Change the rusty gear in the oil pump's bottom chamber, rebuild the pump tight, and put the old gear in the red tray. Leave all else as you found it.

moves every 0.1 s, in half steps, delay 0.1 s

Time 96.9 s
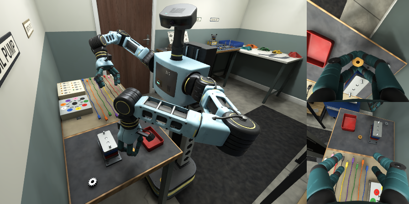C533 R446586419531582451427488433069t519457631i519543631m481543631r481457631e448546522 L486616336500600500444500417000t519505631i519494631m481495631r481505631e563569320

L513564499500598500500
L507574500500608500500
L503576502500600500500
L503570502499580502500
L503554502499550502500
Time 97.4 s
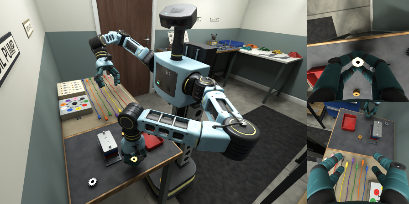C533 R446586419531582451427488433069t519457631i519543631m481543631r481457631e448546522 L487631336500600501404501473000t519505631i519494631m481495631r481505631e565574320

L503536502499526502500
L503520502
Lt499489495i500518491m500517492r500483491
hold
hold
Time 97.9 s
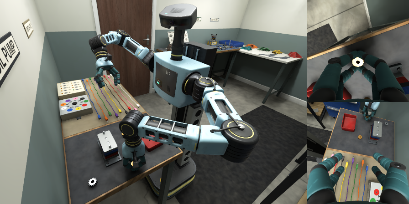C533 R446586419531582451427488433069t519457631i519543631m481543631r481457631e448546522 L488634336500600500402500480000t519505631i519494631m481495631r481505631e565575320

Lt500502499i500499499m500517491
Lt500505499i500496500
Lt500505499
Lt499507499i500496499
Lt499506499i500496500
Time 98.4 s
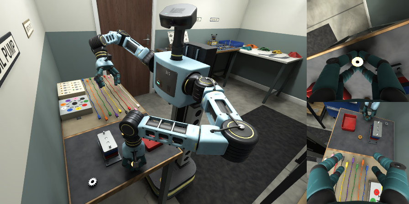C533 R446586419531582451427488433069t519457631i519543631m481543631r481457631e448546522 L488634336500600500402500480006t519512630i519490631m481495631r481505631e565575320

Lt499508500i500496499
Lt500511501i500496499
Lt500512502i500496499
Lt500512501i500496499
Lt500509501i500496499
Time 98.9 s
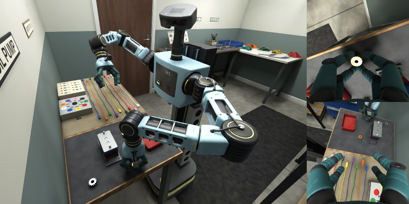C533 R446586419531582451427488433069t519457631i519543631m481543631r481457631e448546522 L488634336500600500402500480025t518525631i519484630m481495631r481505631e565575320

Lt500506500i500495500
Li500493501
Li500492501
Li500492501
R503502499 Lt500496500i500495501m500500497r500499497
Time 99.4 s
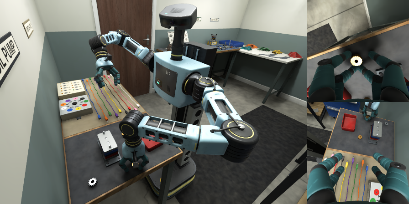C533 R446586419531582451427488433069t519457631i519543631m481543631r481457631e448546522 L488634336500600500402500480040t518531631i519475631m481495631r481505631e565575320

R505504489499504497500 Lt500499500i500494500m500474500r500526500
R507508471499506494500e475498461 Li500496500
R511514443499508494500 L503492502
R516522415498508492500 L503480502r500511500
R522528391498508492500 L504458500m500496500r500504500
